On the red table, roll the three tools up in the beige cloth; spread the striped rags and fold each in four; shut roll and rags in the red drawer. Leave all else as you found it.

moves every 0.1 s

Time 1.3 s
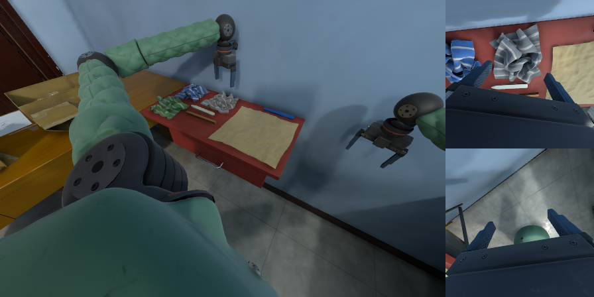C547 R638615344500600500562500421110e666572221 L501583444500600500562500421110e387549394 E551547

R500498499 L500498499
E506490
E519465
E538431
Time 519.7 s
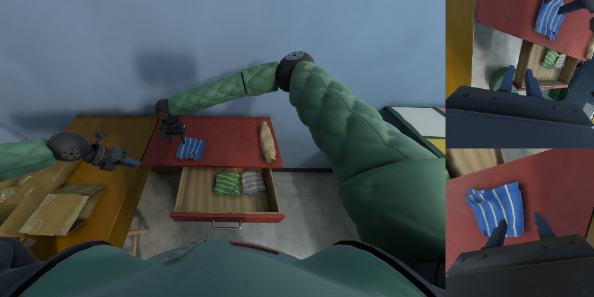C551 R439654383500600500400500502056e558555370 L409633336542587525590457498024e302548235 E500552

hold
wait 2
R502498499 L502499499
hold
R502498499 L502498499
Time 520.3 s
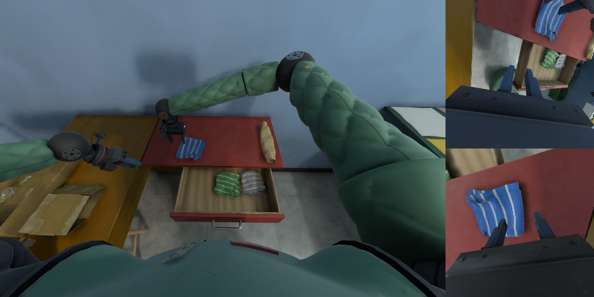C551 R439654383500600500400500503056e558555370 L409633336542587525590457498024e302548236 E500552

hold
hold
R501502499500501499500
R500506499500502498500
R500510499500504497500
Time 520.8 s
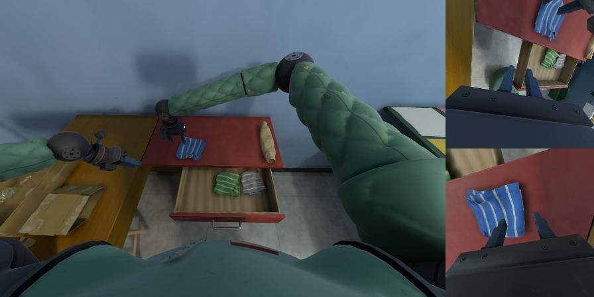C551 R439655383502600500400502504056e557556370 L409633336542587525590457498024e302548236 E500552

R500513500500505496500
R501515500500506495500
R502516499500506495500e482510498
R502515499e486510498
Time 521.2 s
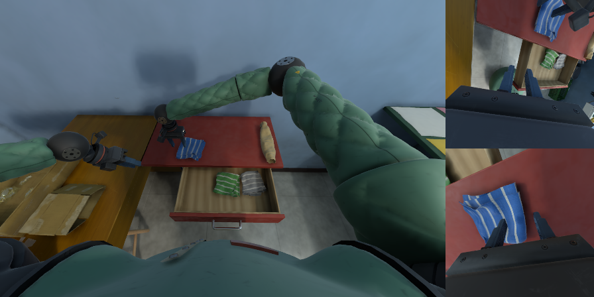C551 R439662383508600499401508512056e552559370 L410633336542587525590457498024e302548236 E500552

R501513499e490511498
R501512498e491511499
R501509499e492510499
Re494509499
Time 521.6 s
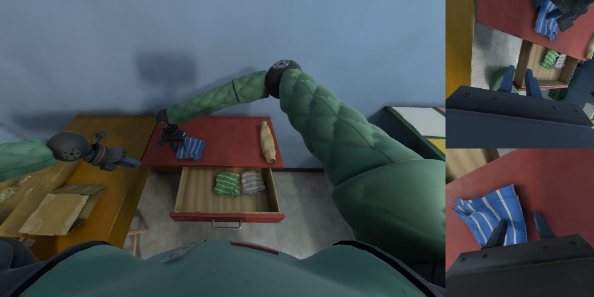C551 R439667383509600499401509513056e550561370 L410633336542587525590457498024e302548236 E500552

R501498500
hold
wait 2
R501500499
R501502499
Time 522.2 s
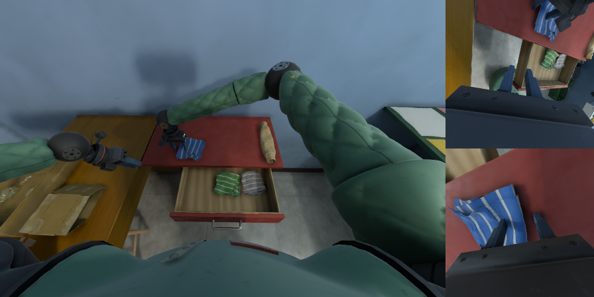C551 R439668383509600499401509513056e550562370 L410633336542587525590457498024e302548236 E500552

R501503499
R502503499500500499486
R505502499
R507501498500501497480
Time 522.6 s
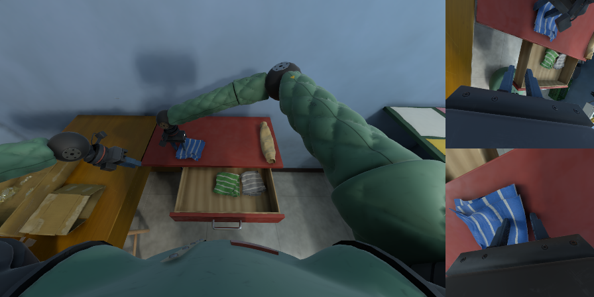C551 R440668383508600499401509513037e551563370 L409633336542587525590457498024e302548236 E500552

R509500498
R508500498500500499494
R507500499500500502500
R506500499501500506490
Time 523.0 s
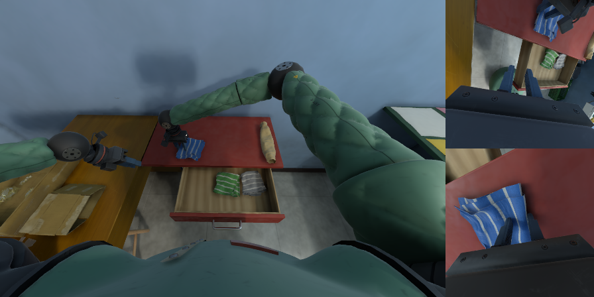C551 R442668383507600499401508514023e553562370 L410633336542587525590457498024e302548236 E500552

R507499498502500510490
R508500498502500512496
R506500498501499513500
R503501498501499512500
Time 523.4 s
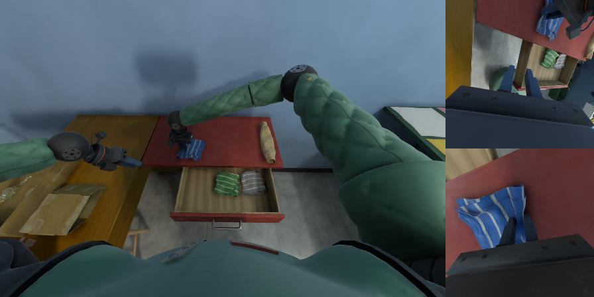C551 R444668383491600501401491513018e565565370 L409633336542587525590457498024e302548236 E500552

R503502499
R504502498500500503491
R503503498500500501491
R502502498500500500494
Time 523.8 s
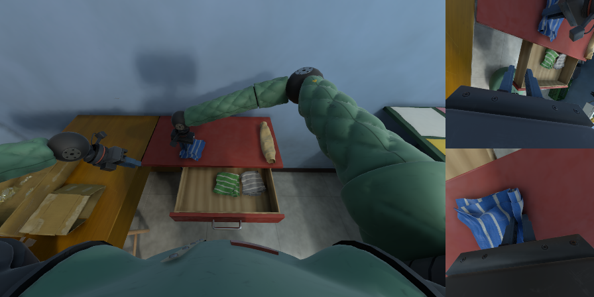C551 R445667383487599502402486513012e570566369 L409633336542587525590457498024e302548236 E500552

R502502499500500500494
R501502499500500500494
R501501498500500500494
R501501498500500500495
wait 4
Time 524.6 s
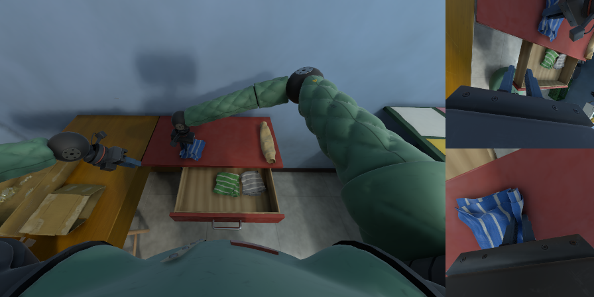C551 R445667383487599502402487513011e570566369 L409633336542587525590457498024e302548236 E500552

R503494498499500499500
R505486497499501497500
R509475497499503496500
R512467497499505497500
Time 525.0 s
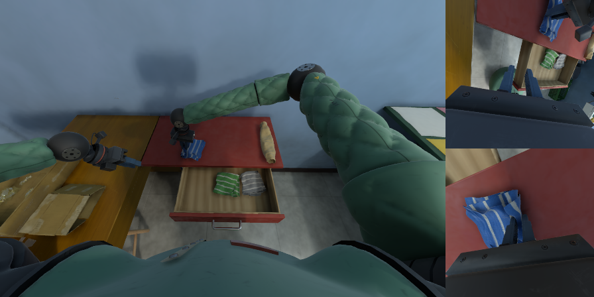C551 R447662382490600501402490515011e570563369 L409633336542587525590457498024e302548235 E500552

R513463497499507498500e507479501
R511464495499508498500e506480500
R507466495499512499500e503483500 Le501503505
R503470495498515500500e501486501
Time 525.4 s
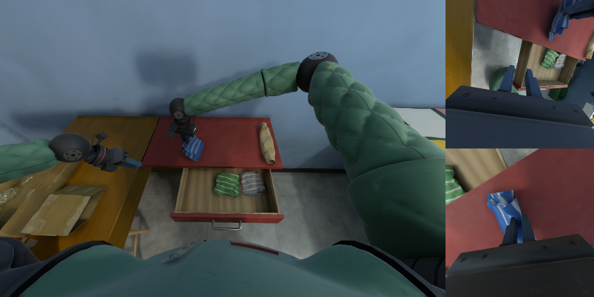C551 R451649380493600501404493528011e575554370 L409634336542587525590457498024e302549236 E500552

R502476494498517500500 Le501507503
R500473494499517500500
R500480493499517500500
R501489492498517500500
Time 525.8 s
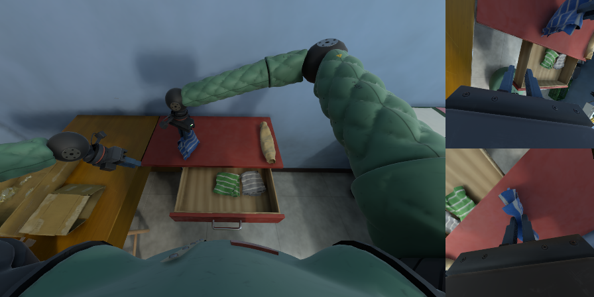C551 R451639378493600501414494550011e576547369 L409633336542587525590457498024e302548236 E500552

R500491492498517501500
R499494491498517502500
R498496490498517502500
R497496490498517502500
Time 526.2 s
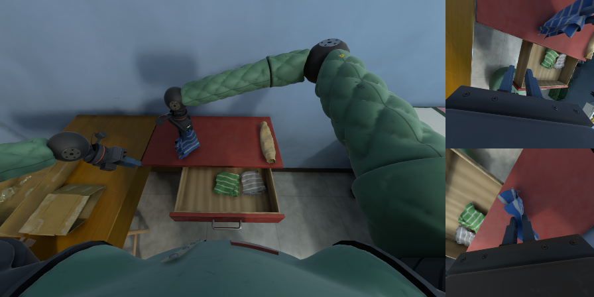C551 R450636375491600500429494570011e577547369 L409633336542587525590457498024e302548236 E500552

R496496490498517502500
R495496490498517502500
R495496490498517502500e495505501
R495497489498517502500e494504501
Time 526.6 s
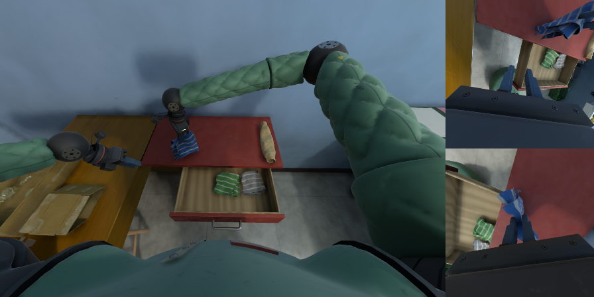C551 R448636371488599499448495585011e577549369 L409633336542587525590457498024e302548236 E500552

R495497489498517502500e495503500
R495498489498517502500e495506501
R494497489498517502500e494506501
R494496489498517502500e494504500
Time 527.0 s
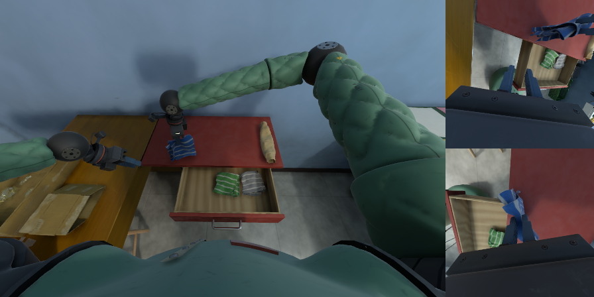C551 R445635367485599500471496596011e576549369 L409633336542587525590457498024e302548236 E500552

R495499488498517502500e494506501
R496498489498517502500e496505501
R496498489497516502500
R497498489497516502500
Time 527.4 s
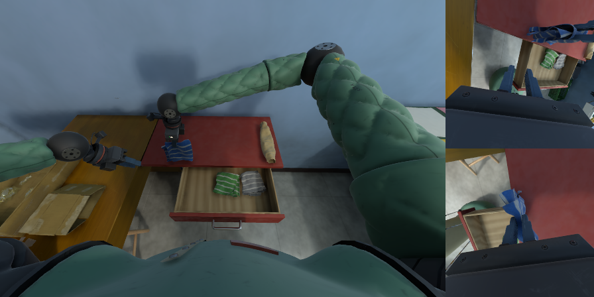C551 R443634363483598500496499600011e575550370 L409633336542587525590457498024e302548236 E500552

R497498489496516503500
R497499488496517503500
R497500488496517502500
R496500487496516502500
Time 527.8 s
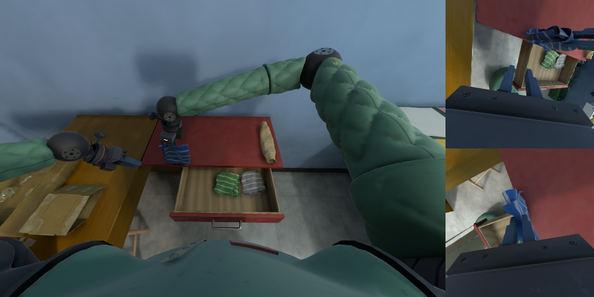C551 R441634358479598499520505598011e576553370 L409633336542587525590457498024e302548236 E500552

R496499487496516502500e494508500
R497499487496517502500e494508500
R497499488496517502500e495509500
R497501487496517502500e496512500
